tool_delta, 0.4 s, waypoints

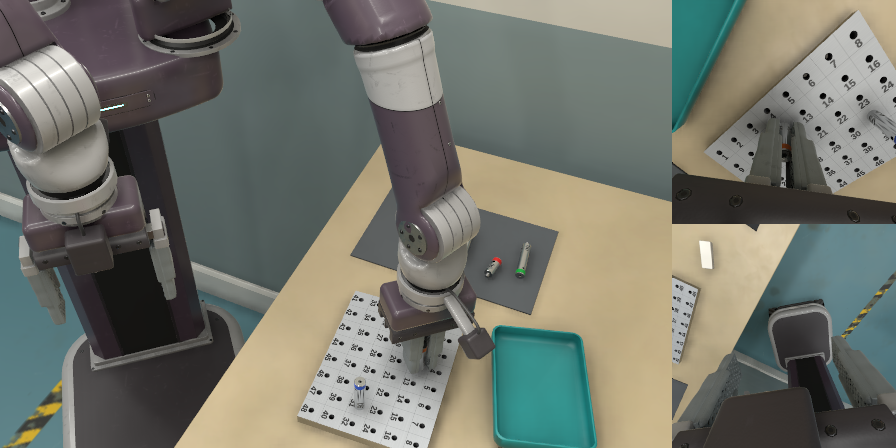R -221 514 436, 0 100 0, -96 0 -29, 94. L 93 688 483, 0 100 0, -96 0 -28, 12. Camera 722, -1 70 72, 100 1 0

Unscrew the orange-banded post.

R500500500500500500500 L500500500500500501515
